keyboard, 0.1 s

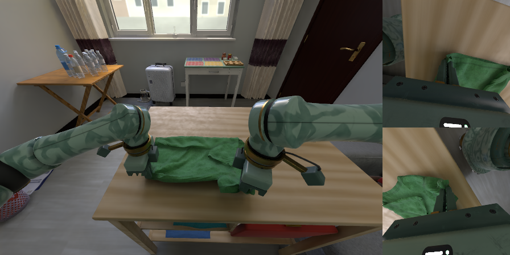R 141 332 167, 0 100 0, -41 0 -91, 4. L -141 383 232, 0 100 -3, -1 3 100, 3. Base. Head 0 39. Camera 423, 0 63 78, 100 0 0

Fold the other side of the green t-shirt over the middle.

R> r5 w9 k1 q2 x1 L> r2 w2 k1
